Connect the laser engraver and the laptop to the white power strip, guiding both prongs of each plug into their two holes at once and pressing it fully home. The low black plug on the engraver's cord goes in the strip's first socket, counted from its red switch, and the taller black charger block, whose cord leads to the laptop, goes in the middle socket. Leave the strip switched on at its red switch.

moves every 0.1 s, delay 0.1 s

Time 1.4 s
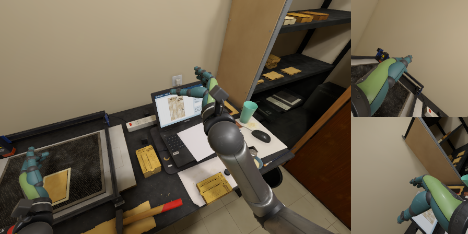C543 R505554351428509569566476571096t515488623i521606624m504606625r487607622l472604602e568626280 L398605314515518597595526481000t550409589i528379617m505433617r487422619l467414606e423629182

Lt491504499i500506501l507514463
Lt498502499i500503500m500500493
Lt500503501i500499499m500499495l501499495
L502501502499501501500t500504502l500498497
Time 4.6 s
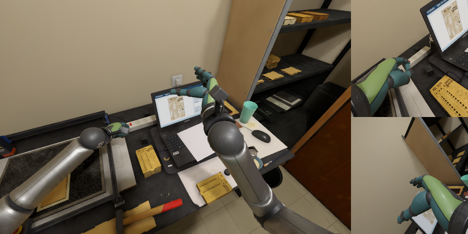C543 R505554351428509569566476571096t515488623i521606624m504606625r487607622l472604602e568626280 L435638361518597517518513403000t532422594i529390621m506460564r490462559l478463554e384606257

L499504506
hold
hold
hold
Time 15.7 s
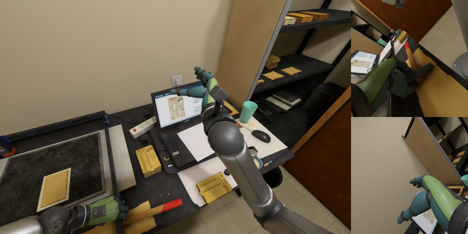C543 R505554351428509569566476571096t515488623i521606624m504606625r487607622l472604602e568626280 L441667287511598518406516471023t514474624i524435626m507436626r490460566l478461560e358577229

Lt502485496i499508498m499507497r500500498l501500498
Lt503471489i498515495m499514493r500500497
Lt505462482i497520492m499519490r500500497l501500497
Lt505463483r500500497
L501497500t505463483i497521492m498520490r500500497l501500497
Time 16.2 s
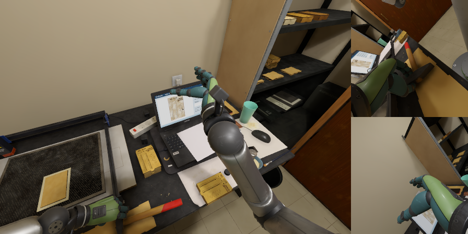C543 R505554351428509569566476571096t515488623i521606624m504606625r487607622l472604602e568626280 L441667287511598518406516471019t514471624i524436625m506437625r490460564l479461558e358577229

L501483499r500500497
L500467500r500500497l500500498
L501458502500499499500r500500497l500500498
L502456504500497499500
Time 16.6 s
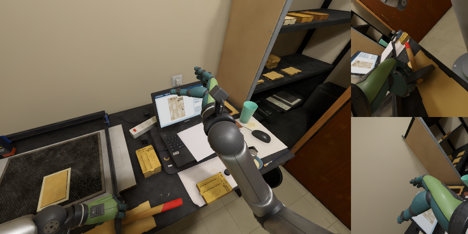C543 R505554351428509569566476571096t515488623i521606624m504606625r487607622l472604602e568626280 L441660286511598518406516471019t514471624i525437625m503438625r491460560l479461555e357574227

L504463507499494499500r500499498l500499498
L506474511499491499500
L508483515498488498500
L510487518498485498500r499499499l500499499
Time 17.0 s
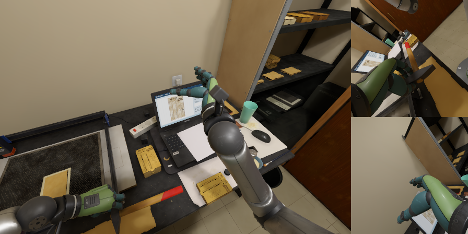C543 R505554351428509569566476571096t515488623i521606624m504606625r487607622l472604602e568626280 L442645290510598518409517462019t514471624i525437625m502438625r491460558l479460552e355569224

L511491519498484498500
L510494520498483497500
L510495521498482497500r500498499l500499499
L510495521498482498500
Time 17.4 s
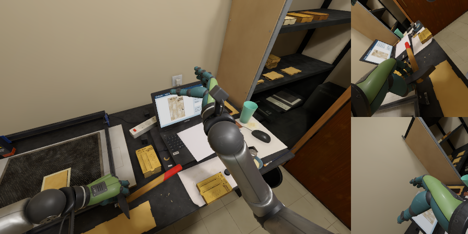C543 R505554351428509569566476571096t515488623i521606624m504606625r487607622l472604602e568626280 L446641298508598518421517442019t514471624i525437625m502438625r490459557l478459551e357575228

L510495521498483498500
L510495521498483498500
L510495521498482498500t505462482i495521491e513523517
L509494520498482497500e514522518
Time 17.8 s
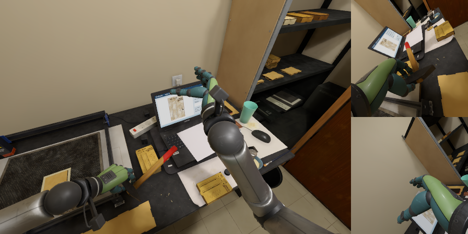C543 R505554351428509569566476571096t515488623i521606624m504606625r487607622l472604602e568626280 L450640307506598517439517423019t514471624i525437625m502438625r490457556l478458551e362586234

L508494519498483497500e515521517
L507494518498483498500e516521518
L507494518498483498500e517519518
L506493518497483497500
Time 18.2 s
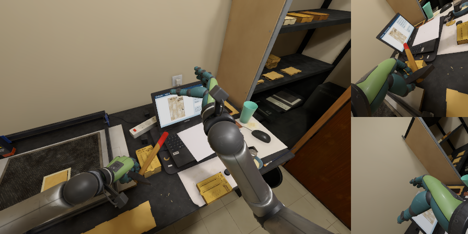C543 R505554351428509569566476571096t515488623i521606624m504606625r487607622l472604602e568626280 L454638316505599515462516409019t514471624i523437625m502438625r490457556l478458551e368595242

L504493516497484497500t504462482
L503492515497484497500
L502491514496484497500
L502491514496483497500
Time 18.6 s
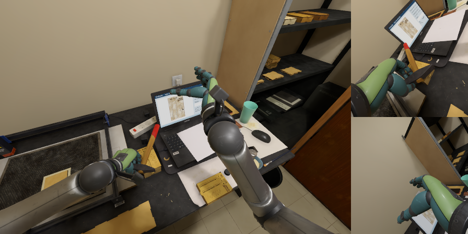C543 R505554351428509569566476571096t515488623i521606624m504606625r487607622l472604602e568626280 L456635323506599511487512402019t513471624i523437625m502438625r490457556l478458551e376602250

L501492513496483497500
L500491512496484497500t503463483m503520490
L499490514496484496500
L499491516496484496500
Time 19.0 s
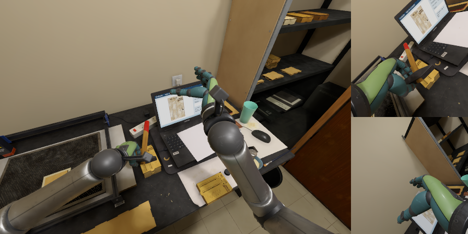C543 R505554351428509569566476571096t515488623i521606624m504606625r487607622l472604602e568626280 L456632328508599506513505401019t513471624i523437625m503438625r490457556l478458551e384606258

L498491520495484496500m501519491
L497490526494485496500e517497523
L496490535494488496500e517493527
L496490543494491496500e518490528
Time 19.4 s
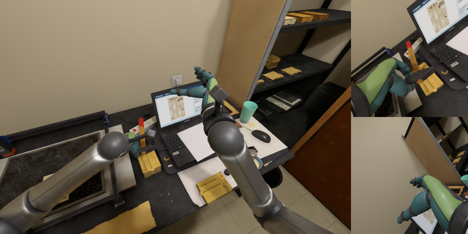C543 R505554351428509569566476571096t515488623i521606624m504606625r487607622l472604602e568626280 L455628337514599500536495407018t512471624i523438625m506437625r490457556l478458551e391607266

L495492547494496496500e517488526
L494494547495500496500e515486524
L493495546496502496500e514485523
L494495543496502497500t506463483i497521491e515484522
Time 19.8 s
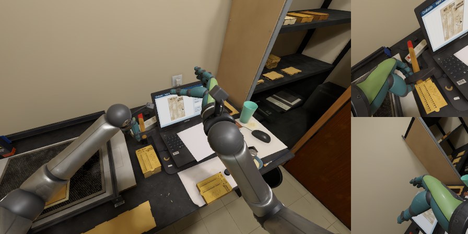C543 R505554351428509569566476571096t515488623i521606624m504606625r487607622l472604602e568626280 L454626354519598493543485411018t511471624i523438625m506437625r490457556l478458551e399602278

L496496536497502497500e514486519
L497497526499502498500e511489513
L498498514500501499500e505494507
L499498505
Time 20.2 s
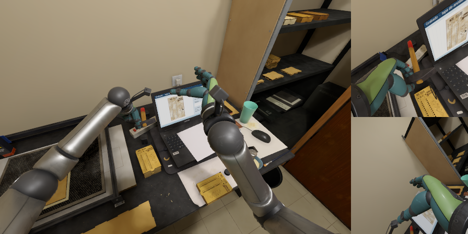C543 R505554351428509569566476571096t515488623i521606624m504606625r487607622l472604602e568626280 L452624372524596485539476411018t512471624i524438625m506437626r490457556l478458551e406596287

Lt507463483
hold
hold
hold
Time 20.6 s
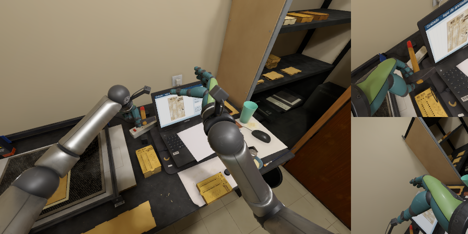C543 R505554351428509569566476571096t515488623i521606624m504606625r487607622l472604602e568626280 L451624373524596485539476411018t512471624i524438625m506437625r490457556l478458551e406595287

hold
L503501507500503500500
L506503515499506500500
L509505520498509501500
